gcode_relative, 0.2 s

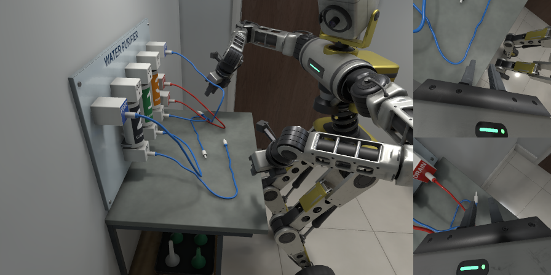R 428 -253 114, 35 -39 -85, -74 -67 1, 28. L 337 254 96, 11 -55 -83, -98 -20 0, 30. Base. Camera 556 849 616, -9 -83 -55, -100 10 1

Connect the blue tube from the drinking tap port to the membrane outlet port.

T1 G91 G1 X9.7 Y18.2 Z-26.4 A0.3 B-0.2 C-3.8 S27.6
